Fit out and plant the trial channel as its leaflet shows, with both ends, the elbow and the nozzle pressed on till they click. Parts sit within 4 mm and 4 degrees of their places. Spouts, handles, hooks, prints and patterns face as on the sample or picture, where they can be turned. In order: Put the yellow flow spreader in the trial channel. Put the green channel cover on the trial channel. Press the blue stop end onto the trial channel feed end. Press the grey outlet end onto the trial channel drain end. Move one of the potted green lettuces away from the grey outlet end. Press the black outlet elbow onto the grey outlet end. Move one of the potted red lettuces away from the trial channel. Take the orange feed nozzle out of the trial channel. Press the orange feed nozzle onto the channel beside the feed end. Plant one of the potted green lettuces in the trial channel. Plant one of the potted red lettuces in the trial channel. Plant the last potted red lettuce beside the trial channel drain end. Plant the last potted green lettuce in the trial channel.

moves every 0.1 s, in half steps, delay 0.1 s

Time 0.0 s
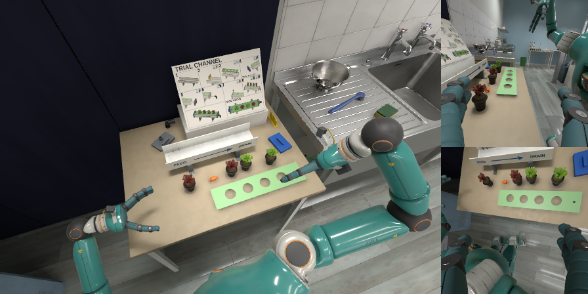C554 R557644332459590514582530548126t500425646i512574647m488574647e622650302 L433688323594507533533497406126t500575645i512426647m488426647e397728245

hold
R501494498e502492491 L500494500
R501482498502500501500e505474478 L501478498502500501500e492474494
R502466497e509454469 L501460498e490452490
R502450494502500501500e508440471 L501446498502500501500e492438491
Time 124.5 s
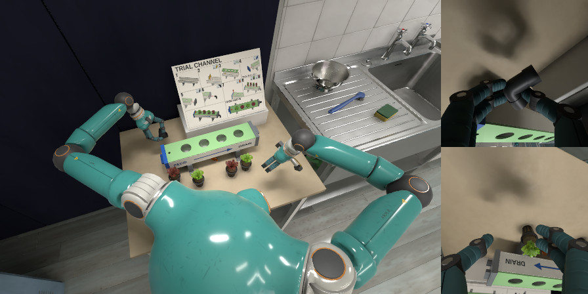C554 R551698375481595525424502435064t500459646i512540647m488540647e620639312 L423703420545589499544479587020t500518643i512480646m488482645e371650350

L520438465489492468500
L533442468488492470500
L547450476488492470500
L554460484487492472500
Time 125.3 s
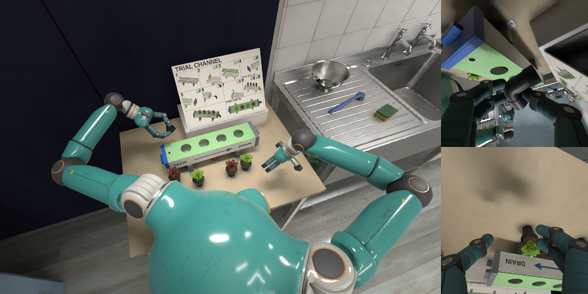C554 R551698375481595525424502435064t500459646i512540647m488540647e620639313 L439682410577563495524478595020t500518643i512480646m488482645e369659343

hold
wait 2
B500498502
B500495504
B500492506
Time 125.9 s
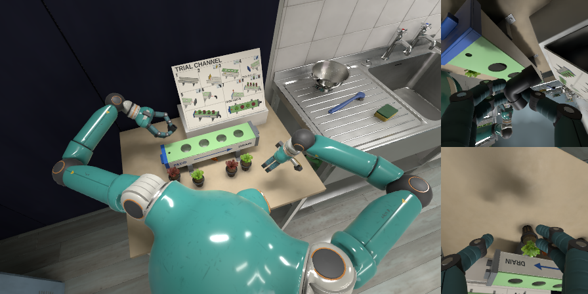C554 R551698375481595525424502434064t500459646i512540647m488540647e620639313 L439681409578562495523478595020t500518643i512480646m488482645e370659342

B500490508
B499488510
B499486511
B499483513
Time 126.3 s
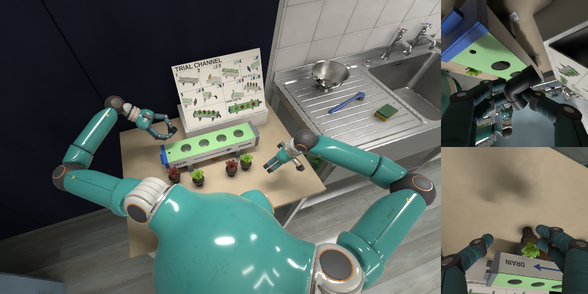C554 R553698374480595525426502433064t500459646i512540647m488540647e623639314 L440681406578562497521478595020t500518643i512480646m488482645e372659337

B500481515
B500478517
B500477518
B499475520
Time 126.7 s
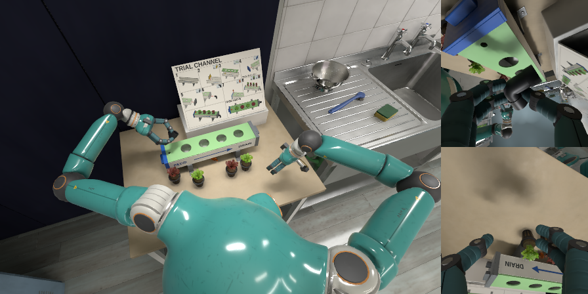C554 R556698373479595524429502430064t500459646i512540647m488540647e629639315 L442681400578562500517478596020t500518643i512480646m488482645e377659328

B499473522
B499471523
B499469524
B499468525
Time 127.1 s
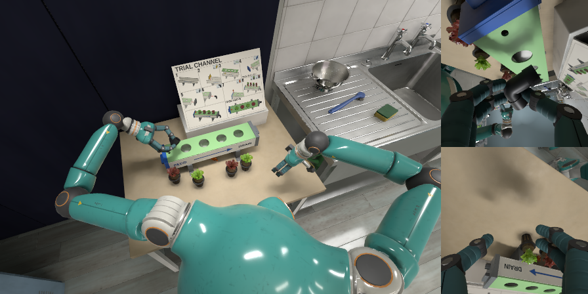C554 R561698371478595522434502425064t500459646i512540647m488540647e637639318 L445681390578562505511478597020t500518643i512480646m488482645e385659314

B500467526
B500465528
B500464529
B499463530
